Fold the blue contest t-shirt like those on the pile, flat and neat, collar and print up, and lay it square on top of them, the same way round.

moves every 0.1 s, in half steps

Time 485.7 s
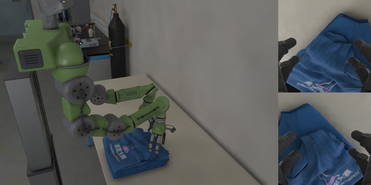C527 R523712496492598483462481409095t518443647i518554647m482555647r482444647e468652459 L504712548482598501587517454098t518557647i518443647m482444647r482554647e439650535

R509494496508468499500t500505500i500495500m500495500r500505500 L510494508496530491500t500495500i500505500m500505500r500495500
R509494496509468500500t500508500i500495500m500495500r500505500 L510496508496530491500t500493500i500505500m500505500r500495500
R512496497509468500500t500505500i500495500m500495500r500505500 L510496507497530493500t500497500i500507500m500505500r500495500
R512496497508470499500t500507500i500495500m500495500r500505500 L510496507497532493500t500493500i500505500m500505500r500495500
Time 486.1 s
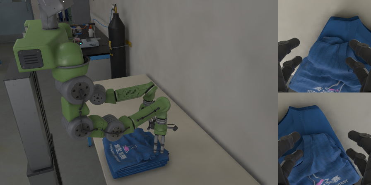C527 R527711495496599489489488401081t518451647i518547647m482548647r482451647e467652457 L507711550489599502573509432083t518549647i518450647m482450647r482548647e438650535

R509494496508470499500t500503500i500495500m500495500r500505500 L510496507499532492500t500492500i500505500m500505500r500495500
R509494496508468499500t500507500i500495500m500495500r500505500 L510494507499530492500i500505500m500505500r500495500
R511494495508468499500t500503500i500495500m500495500r500505500 L510494508497530493500t500499500i500505500m500505500r500495500
R511494495508470499500t500507500i500495500m500495500r500505500 L510494508497530493500t500496500i500505500m500505500r500495500
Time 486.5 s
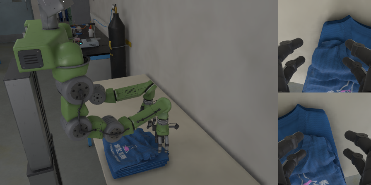C527 R529710495499600494512495401069t518457647i518542646m482543647r482457647e466652455 L510710552494600501555504417071t518543647i518456647m482456647r482542647e438650535

R511496495508470499500t500503500i500495500m500495500r500505500 L510494508497530493500t500498500i500505500m500505500r500495500
R512496497508468499500t500504500i500495500m500495500r500505500 L511496506497532493500t500496500i500505500m500505500r500495500
R509494496508470499500t500505500m500496500r500505500 L510496507497530493500t500495500i500505500m500505500r500496500
R505496498504482500500t500508499i500490499m500490499r500511499 L504496505498518496500i500505500m500505500
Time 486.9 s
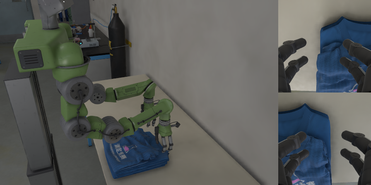C527 R532709494500600500534500406058t518463647i518537646m482537647r482463647e466652454 L513709553499600500535500406060t518538647i518461647m482461647r482537647e438650536

Rt500502500i500499500m500498500r500502500 Lt500492499i500512499m500512499r500488499
Lt500499500i500502500m500502500r500499500
Rt500498500 Lt500501500
R497500497502500499500t500503500i500497500m500497500r500503500 L499502498499500498500t500500501i500500501m500500501r500500501
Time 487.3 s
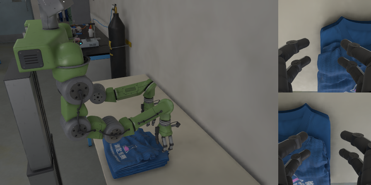C527 R532709494500600500535500406056t518464647i518535646m482535647r482464647e467652454 L513709553499600500535500406054t518535647i518465647m482465647r482534647e438650537

R493508485512500501500i500494499m500494499r500506499 L503512501495500494500t500495499i500508499m500507499r500492499
R490516474522502505500t500512498i500483497m500483497r500517497e482510469 L508524503490498492500t500498500i500502500m500502500r500498500
R489518470529502507500t500503500i500497500m500497500r500503500 L510528502487498491500t500495500i500505500m500505500r500496500
R489518470529500507500t500504500i500497501m500497501r500503501 L510530502486500489500t500492499i500511498m500511498r500489498
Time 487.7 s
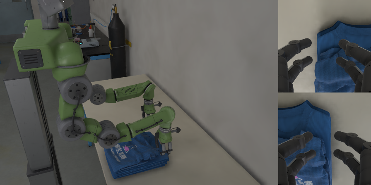C527 R530713490496598517534518408038t518472646i518526645m482525645r482474645e463654448 L515715554505599492535490407044t518530647i518470647m482470647r482529647e437652538

R488520468529500507500t500503501i500499502m500499502r500501502 L508530503486500489500t500498500i500502500m500502500r500498500
R489516472527502506500 L508528503486498489500t500496500i500504500m500504500r500496500
R493510484517502503500t500504500m500497500r500503500e492522486 L505516502t500492498i500510498m500510498r500490498e498506505
R498504495504500500500t500506498i500490497m500490497r500510497 L500504500497500497500t500481494i500526491m500526491r500475491e501496502
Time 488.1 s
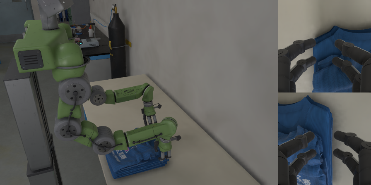C527 R529716485493594533532533411032t518476646i518524647m482523647r482476647e459658443 L517720554511598484535481408025t518522645i518480645m482480645r482519645e437654540

Rt500501500i500499500m500499500r500501500 Lt500500501i500500501m500500501r500500501
Lt500506502i500491503m500491503r500509503
hold
R497498499 Lt500503501
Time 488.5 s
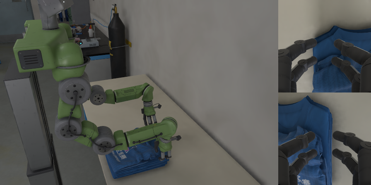C527 R529716485493594532533533411030t518477646i518522647m482522647r482478647e459658443 L517720554511598483534480408030t518523646i518478646m482478646r482522646e437654540

Rm500501500
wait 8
Ri500499500m500499500r500501500 Lt500499500i500501500m500501500
R496504491508500503500t500502500 L500508500497500497500r500499500
R491512480520500504500t500508498i500488496m500488496r500513496 L505520502490500493500t500492498i500512497m500511497r500489497
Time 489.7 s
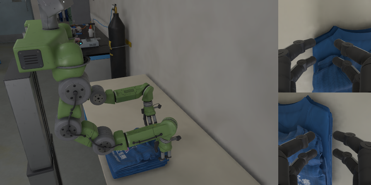C527 R529716485492594534532535412029t518477646i518522647m482522647r482478647e459658442 L517720554512598482534479408030t518523647i518477647m482477647r482523647e437654540

R489524481520500504500t500502500i500497500m500497500r500503500 L504522500t500497500i500503500m500502500r500497500
R494532492t500504499i500493498m500493498r500507498 L497516499501500497500t500494499i500508498m500508498r500492498
R498534501t500512496i500483494m500483494r500517494 L492510497506500499500t500487495i500517493m500518493r500483493
R497534503t500502499i500497499m500497499r500503499 L489508496507500501500t500501501i500498501m500498501r500502501
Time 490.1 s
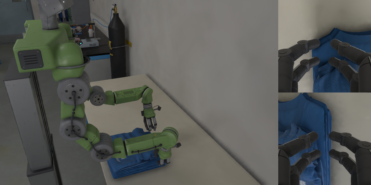C527 R527722483491590542531543415017t518482646i518515645m482515645r482485645e458667440 L518724554514597481534477409017t518517646i518484645m482484645r482516645e436655540

R494524507497500497500t500497502i500507503m500506503r500493503 L489504494505500502500t500505502
R492510512494500496500r500488504 L487500495
R490502516492500497500 L484500494
R490498516491500495500 L481500493
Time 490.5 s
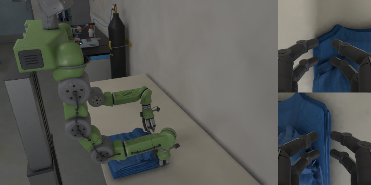C527 R527726485492592539532540414019t518482646i518517647m482517646r482483646e457669441 L515725553513598484534480408021t518519647i518482646m482481646r482518646e434656539

R492496517489500496500i500501500 L482498495503500501500i500499500
R491498515489502496500m500501500 L484500494
R491498515491500495500 L486500493
R491498515491500495500 L484500494
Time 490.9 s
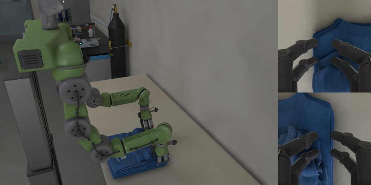C527 R525726489496595532533531411021t518481647i518519647m482518647r482482646e455669442 L512725552513598485534481408023t518519647i518481646m482480646r482519646e430657537

R492496517489500496500 L484498494
R492496517490500498500 L482500495503500501500
R494498511495500498500 L488500497
R495498504497500499500 L494500496500500500500
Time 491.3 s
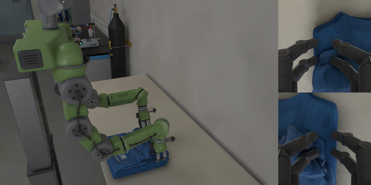C527 R524725492498597525534524409021t518481647i518519647m482519647r482482646e455669444 L509726551512598486534483408023t518519647i518481646m482480646r482519646e427657536

hold
Re500518500
R499500498
hold
hold
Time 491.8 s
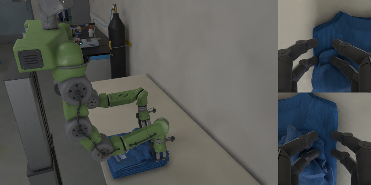C527 R524725492498597525534524409021t518481647i518519647m482519647r482482646e455669444 L509726550512598486534482408023t518519647i518481646m482480646r482519646e427658536

R498500505499500498500
R500500509497500497500
R500498509495500498500 L498500501503500501500
R500498509 L497502499505500502500
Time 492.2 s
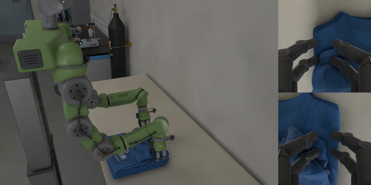C527 R524725493499598522534521408021t518481647i518519647m482519647r482482646e456669445 L509726551512598487534484408023t518519647i518481646m482480646r482519646e427657536

R499502507497500497500 L499504498505500502500
R499504503495500498500 L499504498505500502500
R497504499495500498500 L499504498505500502500
R497504499494500496500r500499501 L499504498505500502500
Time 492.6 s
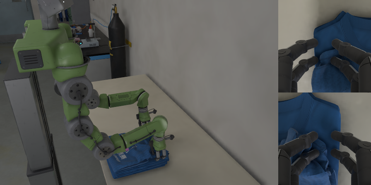C527 R524726494500598519534517408021t518481647i518519647m482519647r482482646e456669446 L509727550510599491534488407023t518519647i518481646m482480646r482519646e428658536

R496506502492500497500 L499504498505500502500
R498506501493500499500 L497504499504500500500
R498506501497500499500 L497504499
Lr500501501
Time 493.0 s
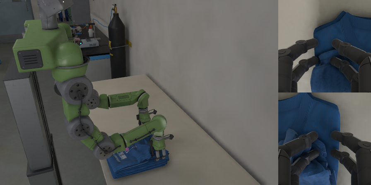C527 R524727494502599515535514407021t518481647i518519647m482518646r482482647e456669447 L509727550510599493534490407023t518519647i518481646m482480646r482518646e428658535

Rr500499500 Lr500502501
Rm500502500
hold
hold
Rm500502501 Lr500503501
Lr500503502
hold
Rm500502501r500498501 Lr500504502
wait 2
Rm500503501
hold
Lr500504501
hold
R497502499499500498500t500501500i500499500m500500501r500500501 Lt500498500i500501500m500501500r500499500
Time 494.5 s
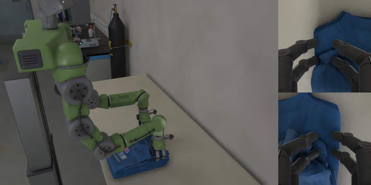C527 R524727494502599515535514407021t518481647i518519647m482519646r482482647e456669446 L509727550510599493534490407023t518519647i518481646m482480646r482520647e428658535

R497502499497500499500 L499502498503500501500t500494498i500507498m500507498r500492498
R498504501497500499500r500501500 L498502496t500497500i500503500m500504500r500497500
R496504502t500507498i500490497m500491497r500510497 L497502497500500500500t500494498i500508497m500508497r500491497
R496504500502500499500t500514495i500481492m500481492r500519492 L497504499t500500501i500499501m500499501r500500501
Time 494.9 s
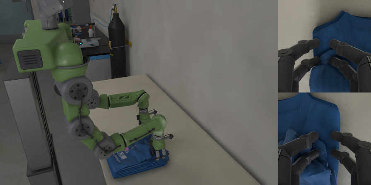C527 R524727494502599514535512407017t518484646i518516646m482517646r482483646e457669447 L509727550509599494534491407013t518515646i518485646m482485646r482516646e429658535

R496504500503500501500t500519492i500473487m500473487r500528487 L497502499497500499500t500498499i500503499m500503499r500496499
R498502501503500501500t500517491i500476487m500476487r500526486 L497502499t500493497i500510496m500511496r500488496
R498500501504500500500t500511495i500484493m500481491r500520491 L499504498497500499500t500499501i500501501m500502501r500499501
R498500501505500502500t500494503i500509505m500506503r500494503 L499502498497500499500m500499502r500502502
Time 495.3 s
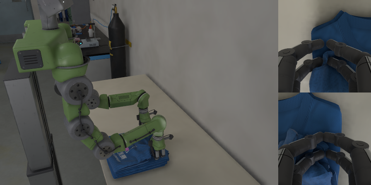C527 R524728495502599516535515407000t518493643i518503641m482508643r482493643e456669446 L509728549510599492534489407002t518509644i518492643m482490644r482512645e429658535

R498500501505500502500t500499501i500501502m500497500r500503500 L498502501497500497500t500497499i500505499m500506498r500492498
R498500501505500502500t500496503i500506504m500506503r500494503 L497504499497500497500t500486493i500519491m500519491r500480491
R496500502505500502500t500501500i500499500m500499500r500500501 L497502499497500497500t500478488i500530483m500530483r500470483
R496502502508500503500t500508497i500488495m500488495r500511496 L497502499495500498500t500484492i500523487m500525486r500472485
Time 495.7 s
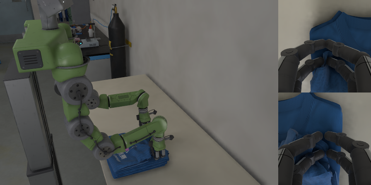C527 R524727495500598520534519408002t518490646i518508645m482510645r482492645e456669446 L509728549511599489534486407000t518506644i518496643m482493644r482510644e428658536

R498502501508500503500t500520489i500473484m500473485r500526485 L497502499495500498500t500505503i500494504m500494503r500504502
R497500499507500501500t500526484i500465475m500463475r500536475 L497502499495500498500t500501503i500498504
R497500499 Li500499503
Rm500463475r500536475 Lt500497501i500503501
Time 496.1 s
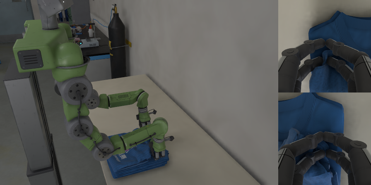C527 R524728495498597525534524409000t518494644i518503643m482509644r482493644e456669445 L509728549512598485534482408000t518509646i518493646m482490645r482511645e428658536

Lt500495500i500505500
Rt500499502i500502503m500504502r500495502 Lt500494500i500506500
Rt500500502i500501503 Lt500493499i500506499
Rm500504502 Lt500491496i500513494m500508498r500492498
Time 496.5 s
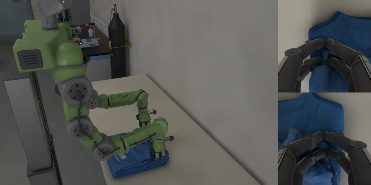C527 R524728495498597525534524409000t518492646i518505646m482510645r482492645e456669445 L509728549512598485534482408000t518506648i518494649m482489646r482512646e428658536

Rt500504500i500497501r500496502 Lt500482490i500526485m500522490r500478490
Rt500506499i500495500 Lt500472482i500539472m500534479r500466479
Rt500506500 L498500501t500468478i500544465m500537473r500461473
Rt500507499 Li500544465
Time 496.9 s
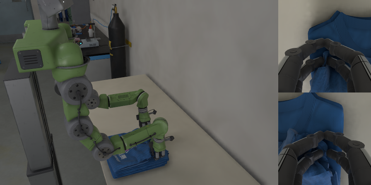C527 R524728495498597525534524409000t518493648i518506648m482510645r482490646e456669445 L509728549512598485534482408000t518504647i518495648m482493645r482510645e428658536

Rt500507496i500489495m500495498r500506498
Rt500518490i500473485m500480491r500522490 Lt500470479
Rt500528482i500460472m500466480r500534479
Rt500532478i500456464m500462473r500538472
hold
Ri500456465
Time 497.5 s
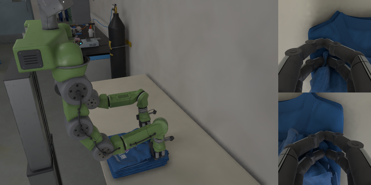C527 R524728495498597525534524409000t518495647i518504647m482508645r482492645e456669445 L509728549512598485534482408000t518504647i518495648m482493645r482510645e428658536

Rm500463474r500538473
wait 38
R500496500 L499496498
R502492499 L500492500
R506492499 L503492503
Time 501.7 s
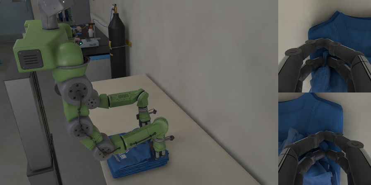C527 R524727495498597525534524409000t518495647i518504647m482508645r482493645e456669445 L509727549512598485534482408000t518504647i518495648m482493645r482510645e428658536

R511494500 L505494506
R515496500 L505496506
R515496500 L505496506
R515496500 L505496506
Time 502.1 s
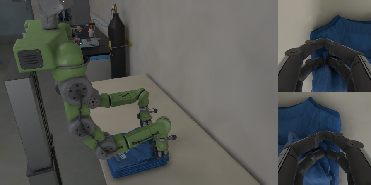C527 R527726496498597525534524409000t518495647i518504647m482508645r482493645e459668446 L511726550512598485534482408000t518504647i518495648m482493645r482510645e429657537

R513498499 L505498506
R513498499500500500500 L505498506
R515496500 L505496506
R515496500 L505496506
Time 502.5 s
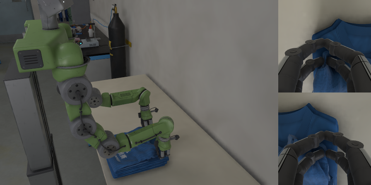C527 R531726495498597525534524409000t518495647i518504647m482508645r482493645e462668447 L513726552512598485534482408000t518504647i518495648m482493645r482510645e431657538

R515496500 L505498506
R515496500 L505498506
R513498499 L505496506
hold
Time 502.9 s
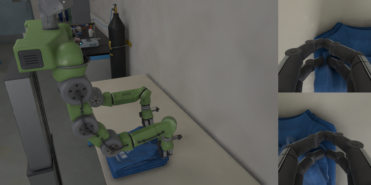C527 R534725495498597525534524409000t518495647i518504647m482508645r482493645e465667448 L514725554512598485534482408000t518504647i518495648m482493645r482510645e433656538

hold
R497498499
hold
hold
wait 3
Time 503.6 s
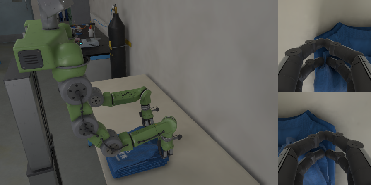C527 R534725495498597525534524409000t518495647i518504647m482508645r482493645e465666448 L514725554512598485534482408000t518504647i518495648m482493645r482510645e433656538

hold
R504500498 L501498502
R508500499 L503498503
R509500500 L504500505
R509498500 L504500505
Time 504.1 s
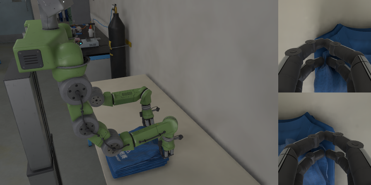C527 R536726495498597525534524409000t518495647i518504647m482508645r482493645e466666449 L515726554512598485534482408000t518504647i518495648m482493645r482510645e434656539

R509498500 L504500505
R506500499 L502500504
R506500499 L502500504
R508498499 L504498505
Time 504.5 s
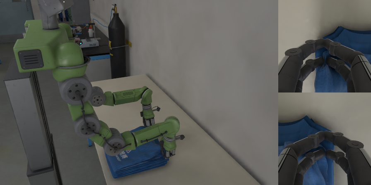C527 R538726496498597525534524409000t518495647i518504647m482508645r482493645e468665449 L516726555512598485534482408000t518504647i518495648m482493645r482510645e435656540

hold
hold
hold
hold
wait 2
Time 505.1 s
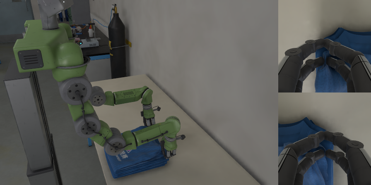C527 R539726495498597525534524409000t518495647i518504647m482508645r482493645e469665449 L516726556512598485534482408000t518504647i518495648m482493645r482510645e436656540

R502500499 L499500503
R504502498 L498502505
R505502496 L499502507
R502502495 L501504506
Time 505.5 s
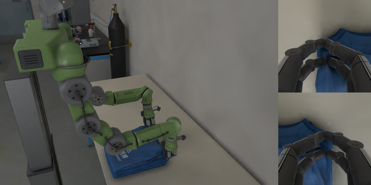C527 R540726495498597525534524409000t518495647i518504647m482508645r482493645e470665449 L517726557512598485534482408000t518504647i518495648m482493645r482510645e436655540

R501504497 L499504503
R501504497497500499500t500531479i500457465 L498504501m500536474r500462474
R500502496492500497500t500523485i500466476m500471482r500530481 L498502501505500502500t500478486i500534476m500528483r500470482
R499498494487500495500t500508495i500486492m500486495r500514495 L499498503510500502500t500493495i500515491m500513495r500485495
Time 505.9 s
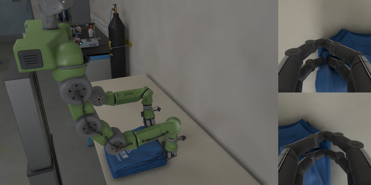C527 R540727494499598521534520408000t518495647i518504647m482508645r482492645e470665450 L517727557511599488534484407000t518504647i518495648m482493645r482510645e437656540

R501498493487500495500t500493499i500507498m500504501r500496501 L497498503510500502500t500509499i500493498m500494501r500503501
R502498495489500496500t500496500i500505500m500501502r500498502 L495500504508500503500t500504500i500496499m500498502r500499501
R502498495491500495500t500492500i500510500m500508501r500493501 L495500504507500501500t500508500i500491500m500492501r500504501
R500500496494500496500t500496501i500505501m500504501r500495501 L498500505505500502500t500504501i500495501m500494501
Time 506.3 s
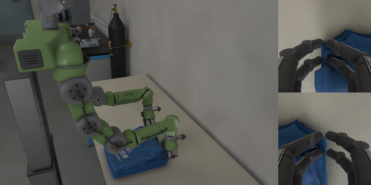C527 R541727493503599513535512407007t518488647i518511647m482512646r482488647e470664451 L516727558510599493535490407007t518512646i518489646m482488647r482513647e437655539

R499500494495500498500t500492500i500509500m500508500r500490500 L496500506503500503500t500509500i500491500m500491500r500509500
Rt500494500i500507500m500506500r500490500 L495500504503500501500t500507500i500492500r500509500
R499500498r500491499 Li500494500r500508500
Rr500494499 Lr500506500
